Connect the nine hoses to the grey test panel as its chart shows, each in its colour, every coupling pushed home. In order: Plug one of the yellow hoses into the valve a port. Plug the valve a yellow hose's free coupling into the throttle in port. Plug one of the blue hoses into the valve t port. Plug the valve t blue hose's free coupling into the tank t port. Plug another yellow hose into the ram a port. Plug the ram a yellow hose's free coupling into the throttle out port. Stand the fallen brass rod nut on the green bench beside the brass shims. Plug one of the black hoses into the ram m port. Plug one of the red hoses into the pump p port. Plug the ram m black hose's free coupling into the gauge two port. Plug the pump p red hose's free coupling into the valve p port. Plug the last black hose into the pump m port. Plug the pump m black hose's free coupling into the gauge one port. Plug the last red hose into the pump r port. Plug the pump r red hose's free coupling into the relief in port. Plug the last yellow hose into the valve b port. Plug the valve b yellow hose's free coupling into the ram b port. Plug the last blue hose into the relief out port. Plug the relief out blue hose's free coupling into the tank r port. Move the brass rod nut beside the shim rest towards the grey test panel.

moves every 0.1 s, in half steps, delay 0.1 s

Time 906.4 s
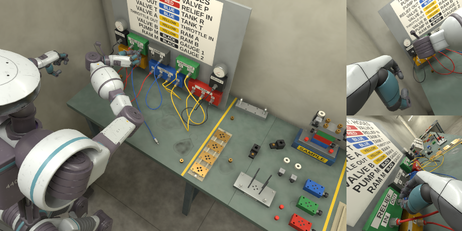C554 R450764555553524581583507444001t522551652i534572655m508573653e452757430 L353765526524590535450543425019t524470633i525414635m509445592e262780410

R508500511516500522500m500487495e456544479
R510502511510500513500e466528487
R508502515499500494500e496496503
R509502517489498480500e521470517
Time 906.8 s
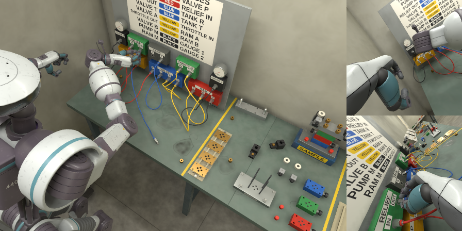C554 R450763555550525583581522445001t521550652i534571654m508573652e445765426 L353765526524590535450543425019t524470633i525414635m509445592e262780410

R511504517483498472500e530460524
R511502517481498473500e530456525
R511502518482498475500e526456526
R513502520e524460522
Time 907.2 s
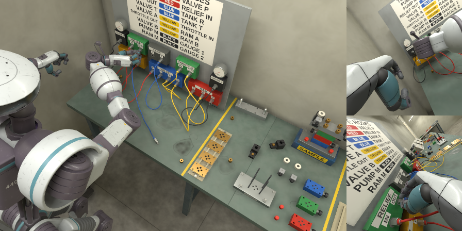C554 R450763556553524581583505444001t522550652i534572654m508572652e449759430 L353764526524590536450543425019t524470633i525414635m509445592e262780410

R515502520505498505500e516476514
R515502520513498520500e500506498
R513502516516498526500e477534483
R517504516513498518500e475532484
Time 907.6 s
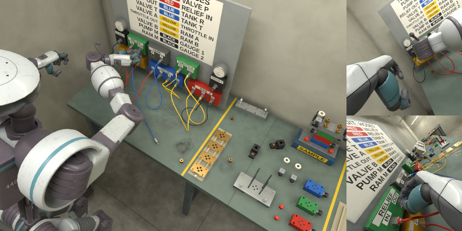C554 R450763557554524581583503444001t522550652i534571654m508572652e452755432 L353765526524590535450543425019t524470633i525414635m509445592e262780410

R515504518500498498500e496500501
R515506520492498487500e512480512
Re512482510
R517504518499498496500
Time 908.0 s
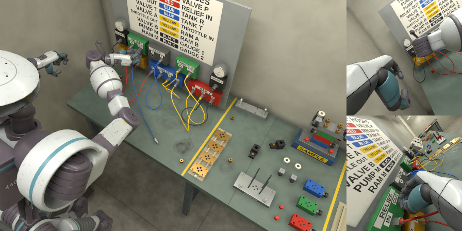C554 R450763557553525581582508444001t522550652i534571654m508572652e449758431 L352764526524590536450543425019t524470633i525414635m509445592e262780410

hold
hold
R512504512
R509504507e513490504
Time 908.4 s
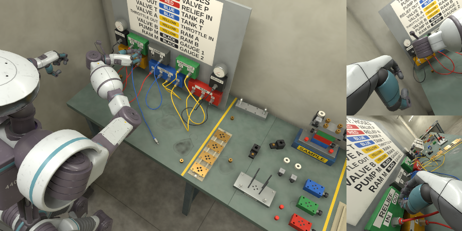C554 R451763557553524581583505444001t522550652i534571654m508572652e450758431 L352764526524590536450543425019t524470633i525414635m509445592e262780410

R505504503e519488503
R502504498e516492501
Re512496500
hold
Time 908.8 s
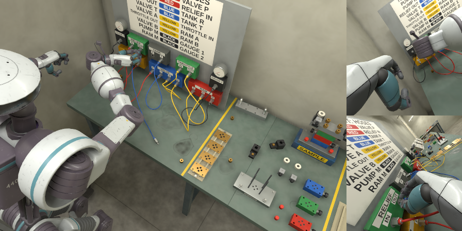C554 R450763556553524581583505444001t522550652i534571655m508572652e452756431 L353765527524590535450543425019t524470633i525414635m509445592e262780410

R502502500
hold
Rt502523490i497487495m500491496
Rt501508498i499496499m500497499
R502502500500500502500t500499500i500501500m500501500
hold
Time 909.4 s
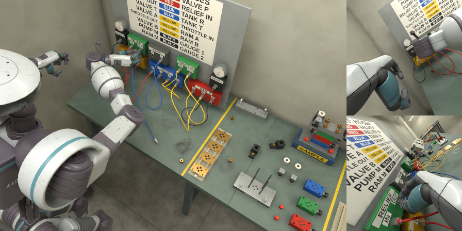C554 R450763556553524581583505444002t523549652i535572655m508572652e453756431 L353765526524590535450543425019t524470633i525414635m509445592e262780410

R502502500500500500500i499501500m500501500
Rt500500499m500501500
R500498498t500498499i499502499m500504500
R492484487t499491500i499507499m500509501e514494500
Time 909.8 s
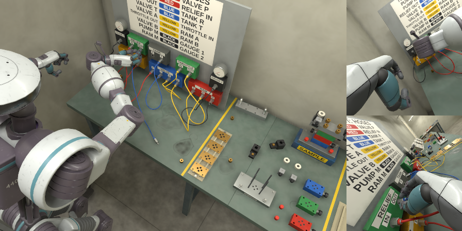C554 R451764556553524581583505444007t523546652i535574655m508573652e453756431 L353765526524590535450543425019t524470633i525414635m509445592e262780410

R485466472500498500500t499485500i499511499m501515501e532486499
R482456450497492507500t499488501i500508500m501510502e563482490
R483462430494486513500t500494501m501504501e579496473
R487472417493480519500i500500501m500499501e568532446
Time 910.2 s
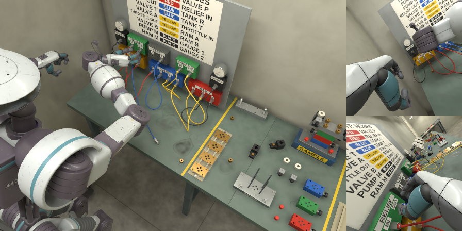C554 R447757548549527583585507447032t521533653i534584654m509587654e460754430 L353765527524590535450543425019t524470633i525414635m509445592e262780410

R490484414492476524500m500497500e540574423
R494488412492474526500i500499500m500497500e512598409
R494490412492474526500e489604405
R497488415494476523500e486586411
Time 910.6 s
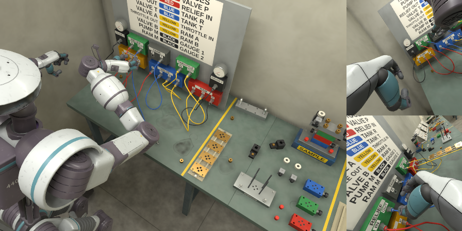C554 R445754532531538587590518461031t522532653i534584655m509584654e470767416 L353765526524590535450543425019t524470633i525414635m509445592e262780410

R497492419493478521500
R498494438495482517500
R499496458496486513500
R499498480
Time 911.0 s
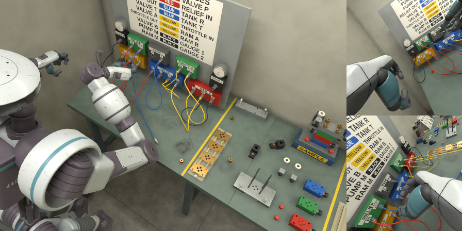C554 R443752515507546588592532476030t522532653i534583654m509583654e470780400 L353765526524590535450543425019t524470633i525414635m509445592e262780410

R497500494498498502500
hold
hold
hold
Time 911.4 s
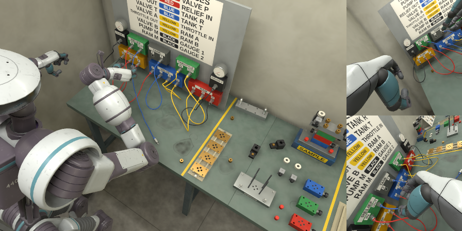C554 R443752513505547588591534477030t522532653i534583654m509583654e470781398 L353765526524590535450543425019t524470633i525414635m509445592e262780410

Rt499495501i499507502m499496497
Rt499482502i496522503m498481483
R500500500t499466501i492536501m498475464
Rt501462498i494535497m500478451
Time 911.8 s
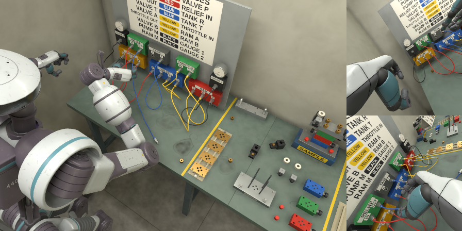C554 R443752513505547588591534477037t521526654i533592657m508575648e470781398 L353765526524590535450543425019t524470633i525414635m509445592e262780410

Rt501471496i493524495m501491459
Ri495510497m501497480
Ri496506498m501499493
Rm500500497
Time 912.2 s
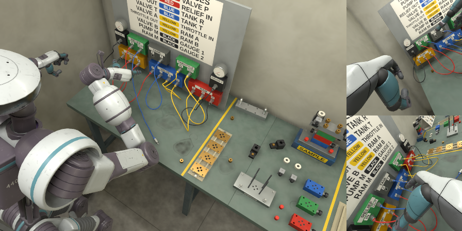C554 R443752513505547588591534477084t521487652i523628653m508554596e470781398 L353765526524590535450543425019t524470633i525414635m509445592e262780410

hold
Lt500500501i500499502
Rm500500499 Lt501506509i498491511
Lt500521518i496476518
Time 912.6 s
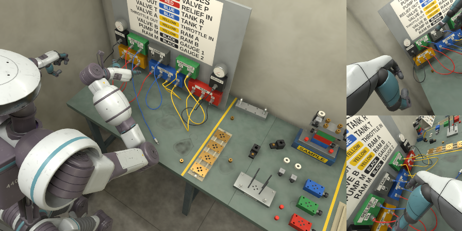C554 R443752513505547588591534477084t521486652i522627654m508554594e470781398 L353765526524590535450543425020t524470634i525414636m509445592e262780410

Lt501534518i497468515
Lt497536508i499473506
Li500481499
Lt497511498
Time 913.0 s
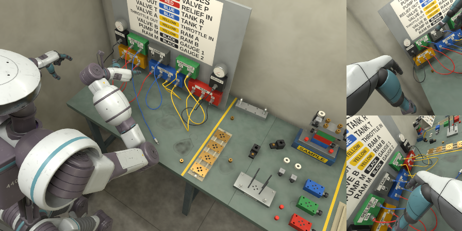C554 R443752513505547588591534477084t521486652i522627654m508554593e470781398 L353765526524590535450543425075t524507653i522377654m509445592e262780410

hold
Li500499500
hold
hold
R508508487495496497500t500508502i499497501 L517502491495496497500t500492502i500509502
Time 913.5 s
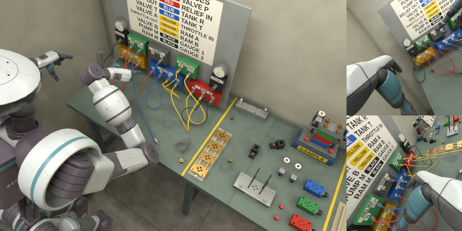C554 R443752513505547588591533477084t521486652i522627654m508554593e470781398 L353765526524590535450543425086t521514652i521370653m509445592e262780410

R518516471491492491500t500511502i499494501e536500474 L536504482489490492500t500489502i500512502
R529526453484486486500t500514501i500491501e556498457 L558506472482484489500t500487501
R535530442479480485500t500512500i500491500e566496445 L572506466478480487500t500488500i500507500e580552520
R538536435475478484500t500510500i500495499e569494436 L577506463475478486500t500490500i500508500
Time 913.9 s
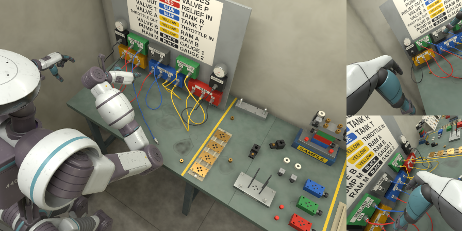C554 R446755508503553585594526481068t522497654i521618656m508554593e477781393 L360766523527591530457539419069t521503654i522382655m509445592e269785412

R538536435475478482500t500510500i500497498e569490436 L577506463473478486500t500490500i500510500
R537534437475478484500t500509499i500496499e567484437 L575506464471480486500t500490500i500510500
R535534440475478484500t501510492i500493499e563482437 L575508464469480487500t500490500i500510500
R535534440473478484500t502511486i500491496e561478440 L574508466468480489500t500490500i500511500
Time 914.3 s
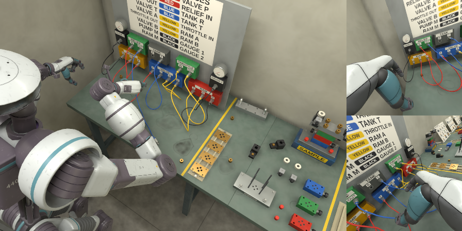C554 R454764493497567574599511493052t522510653i522611655m508554593e492779379 L377767515533593517475526407051t521490653i522393655m509445592e289796417

R535534440473478484500t502509483i501490490e557476440 L572508466468482489500t500491500i500511500
R533532442473478486500t501506487i502490485e555472440 L570506469468484489500t500491500i500511500
R533534442473478486500t500506493i502491485e554470443 L568508469468484491500t500491500i501511500
R531532442473480486500t500507498i502491491e550468445 L568508469466486491500t500491500i501510500
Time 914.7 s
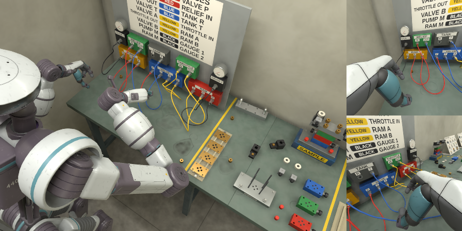C554 R461771480495580560600499508032t524523636i523597645m508554593e505774366 L393769507541591501490505401032t521479654i522406655m509445592e309802422

R532532444472480488500t500504499i502491496 L566510469464488492500t500491500i501505500
R530528449472478488500t500504500i500497499 L564506471464488492500t500497500i500504500e560498531
R530532449470478491500t500505500i500497500 L562508472465488494500i500501500e542494536
R527528451470478491500t500499500i500496500 L559508474465490494500t500496499i500506499e532492537
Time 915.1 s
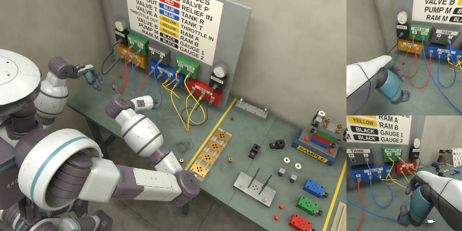C554 R467778469496589545597493523022t524528633i525587635m508554593e515767354 L406770500548587485499483401019t521469654i523415655m509445592e326804427

R527528453470480491500t501503498i502489497m500500497 L559508474464490492500t500498500i500501500e522490539
R529528453470480491500t500499500i500498500m501500500 L557508475464492492500t500495499i500504499e513488541
R529532451470480491500t500501500i500499500m500500501 L555508475463492494500t499500500i500498500e510488539
R530540447472480492500t500501501i499504501 L553508477463494494500t500501500e510486537
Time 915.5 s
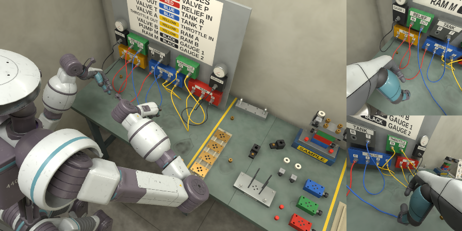C554 R474785456498598521591492541014t524532632i526579634m508554591e522760346 L421772493555576465506455411014t521467653i523419654m509445592e332802435

R532552444475482494500 L551510478462494492500e505488534
R529566443481488495500 L549510476462494492500t500501500e503488530
R526572449489494498500 L549510476463496494500e502488526
R522558462 L547506478465496494500e507490521
